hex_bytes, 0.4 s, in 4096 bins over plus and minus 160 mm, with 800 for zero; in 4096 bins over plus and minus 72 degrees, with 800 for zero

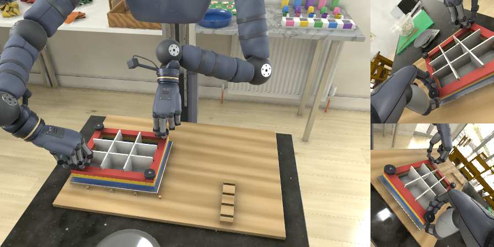R -293 556 542, 0 100 0, 99 0 16, 24, tips 14 24 124, 24 63 125, 6 65 125, -10 40 66, -22 39 59. L -73 556 667, 1 100 0, 8 0 100, 22, tips 16 -27 124, 24 -63 125, 7 -66 124, -10 -40 65, -21 -39 59. Base. Camera 635, -1 62 78, 100 2 0

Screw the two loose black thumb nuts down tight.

8027F67FA7FF7FDCA3F208169077AE7EA7927D27FA77A7CD8018037CE80A8127D280E80D8027F8806CB2F718017467B37F185C7E07FA85B7DC8008007DD8077F87CF800800800
